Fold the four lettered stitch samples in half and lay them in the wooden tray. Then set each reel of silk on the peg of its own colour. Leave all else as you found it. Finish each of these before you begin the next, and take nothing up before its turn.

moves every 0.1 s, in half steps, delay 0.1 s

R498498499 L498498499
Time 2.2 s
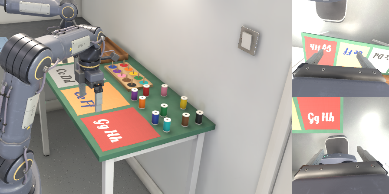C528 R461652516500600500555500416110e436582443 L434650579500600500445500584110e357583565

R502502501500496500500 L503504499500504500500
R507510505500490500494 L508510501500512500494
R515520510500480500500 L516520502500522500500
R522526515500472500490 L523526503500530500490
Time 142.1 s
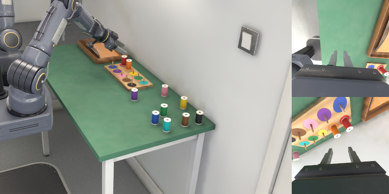C528 R482673695569560540478465591051e425591610 L395672713500600500588500548020e340572676

R526494456522524520500
R527496455520524519500
R527494455520526519500
R527494455521528517500
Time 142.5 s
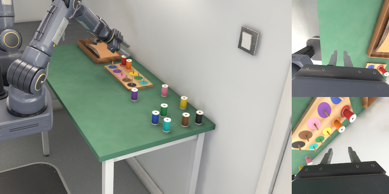C528 R488672686567564537500450586051e428588604 L395672713500600500588500548020e340572676

R526494456523528518500
R526496456523526518500
R526498456520526519500
R526496456520528519500
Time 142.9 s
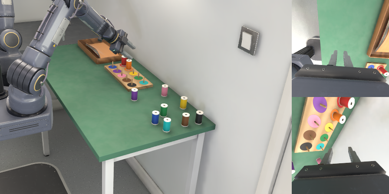C528 R493671678566567535523438575051e431585599 L395672713500600500588500548020e339572676

R525496458520528519500
R524496460521528517500
R524498460521528517500
R524498460519530516500
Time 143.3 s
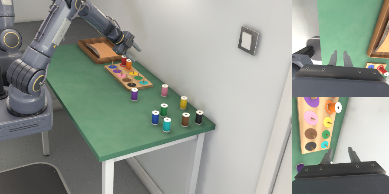C528 R499670670563571532545433559051e434584593 L395672713500600500588500548020e340572676

R524498460519530516500
R522498461519530516500
R522498461519528516500
R521500463519528516500
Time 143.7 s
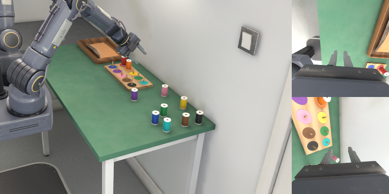C528 R504670662561574529563433538051e437583588 L395672713500600500588500548020e339572676

R523500464520530514500
R522498466518530514500
R522498466518532514500
R521500468517530516500
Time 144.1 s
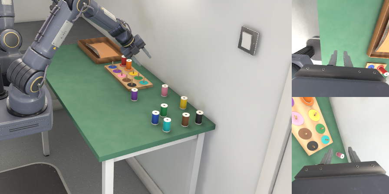C528 R509670655558577527576437515051e439583584 L395672713500600500588500548020e339572676

R522502466519530516500
R525502465518530514500
R525502465518532514500
R527502465518532514500
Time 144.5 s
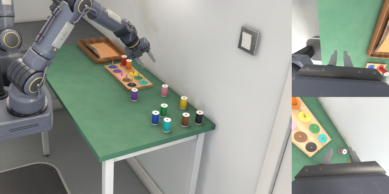C528 R514671649555580525583445489051e442583581 L395672713500600500588500548020e339572676

R527502465516532513500
R529504464516532513500
R529506464516532513500
R532506463516532513500
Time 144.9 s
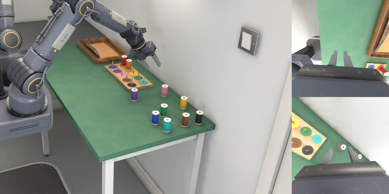C528 R520672642553582522583456464051e445584578 L395672713500600500588500548020e339572676

R532506463516532513500
R534506462516532513500
R537508461516534513500
R540508460516534513500
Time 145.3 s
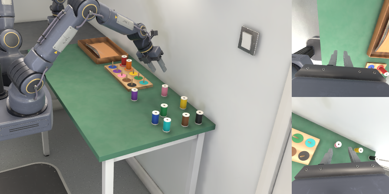C528 R527673635550585520575469442051e448586575 L395672713500600500588500548020e339572676

R540510460515534512500
R540512458515534512500
R546514456515534512500
R549516453515534510500
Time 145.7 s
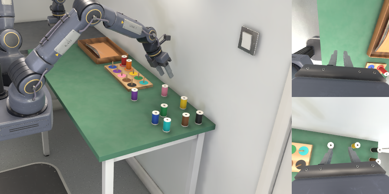C528 R535676627546587517561483422051e453590573 L395672713500600500588500548020e339572675

R552520450513534510500
R542516459510526508500
R524508477507514505500
R504500495502504501500
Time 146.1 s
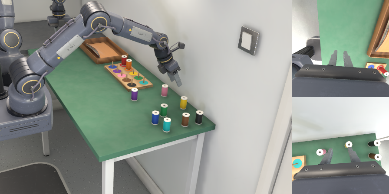C528 R545680618543589515542495410051e459595571 L395672713500600500588500548020e339572675

hold
hold
R521518478503510503500
R541538461507518505500
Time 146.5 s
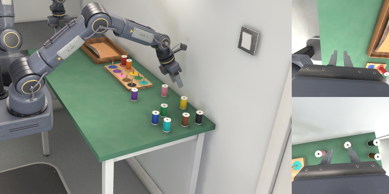C528 R546680617543589515541496409051e460596571 L395672713500600500588500548020e339572675

R547562463507516505500
R536574480
R525576497
R516566502
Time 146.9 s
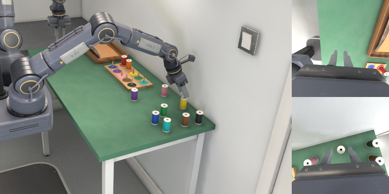C528 R555691611541590514532500405051e467605571 L395672713500600500588500548020e339572675

R511552504
R507536503
R501518503
R500506500
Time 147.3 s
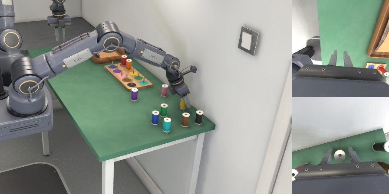C528 R558703612541590514532500405051e471613573 L395672713500600500588500548020e339572675

hold
hold
R498498499500500500472
hold
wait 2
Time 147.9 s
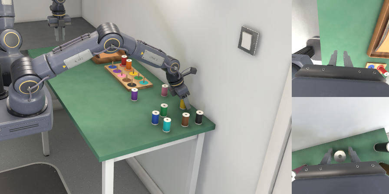C528 R558704612542590514532500405051e471614573 L395672713500600500588500548020e339572675

hold
hold
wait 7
R497498501
hold
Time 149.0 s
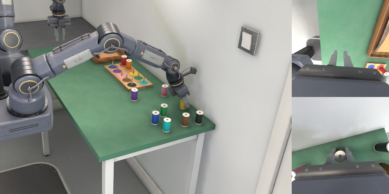C528 R558704612542590514532500405029e471614573 L395672713500600500588500548020e339572675

hold
hold
R498482499
R498464499
R497444501
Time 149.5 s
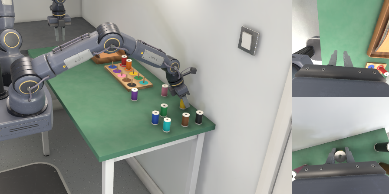C528 R558703613541590514532500405029e471614573 L395672713500600500588500548020e339572675

R495434502
R489428513500498500500
R480432522500494500500
R471448536500492500500
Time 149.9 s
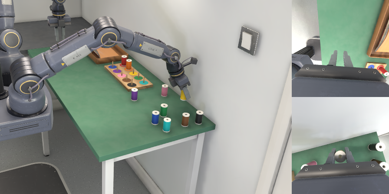C528 R557691614542590515533500405029e468607572 L395672713500600500588500548020e339572675

R466466542500490500500
R461482549500488500500
R460488553500488500500e490488509
R456492558500488500500e490490513
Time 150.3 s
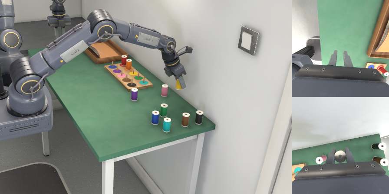C528 R550683622541590517539500408029e464602574 L395672713500600500588500548020e339572675

R456492556500488500500e489490517
R453492559500486500500
R452492561502486501500
R452496563502486501500
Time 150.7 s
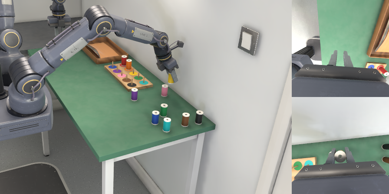C528 R541682634539590521547500412029e461599577 L395672713500600500588500548020e339571676

R452496563500486500500
R450498562500486500500
R452498561500488500500
R452498561500486500500
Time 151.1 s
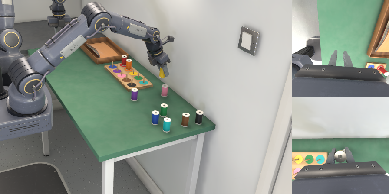C528 R532681647537590524556500417029e458598582 L395672713500600500588500548020e340571676

R453498559500486500500
R451500558500486500500
R450500560500486500500
R450498560500486500500
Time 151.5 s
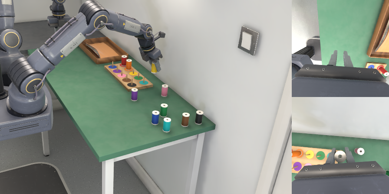C528 R522681659534590528563500423029e455598588 L395672713500600500588500548020e340571676

R452498561502486501500
R452500561502486501500
R452500561500488500500
R454500555500488500500
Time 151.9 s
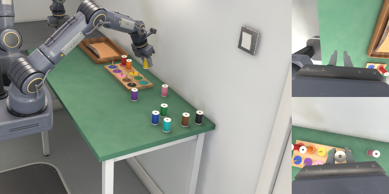C528 R512681672531590531571501429029e453599594 L395672713500600500588500548020e339571676

R457502554500488500500
R461502549500488500500
R463506545500490500500
R470520538503492499500
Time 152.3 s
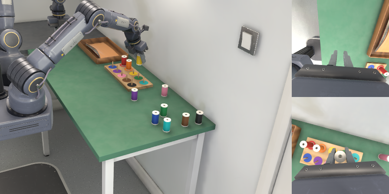C528 R503682684528590533576500436029e450601600 L395672713500600500588500548020e339571676

R475534531503492499500
R483534521
R488524515500496500500
R494512504
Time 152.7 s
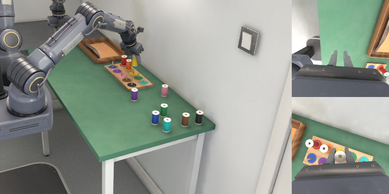C528 R498688691527590535580500440029e449605605 L395672713500600500588500548020e339571676

hold
hold
R499498497
hold
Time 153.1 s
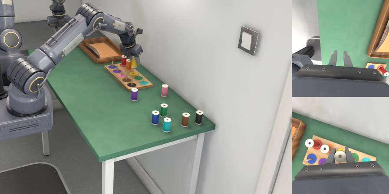C528 R497690692526590535580500440029e449606606 L395672713500600500588500548020e339571676

R499500497
R497502497
R497506497
R497506497
R499508497
R499510497
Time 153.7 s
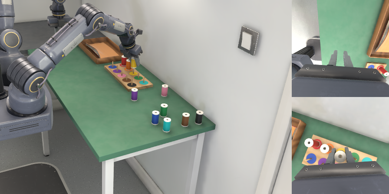C528 R497691691526590535580500440029e449606606 L395672713500600500588500548020e339571676

R499514497
R499516497
R499518497
R501520498
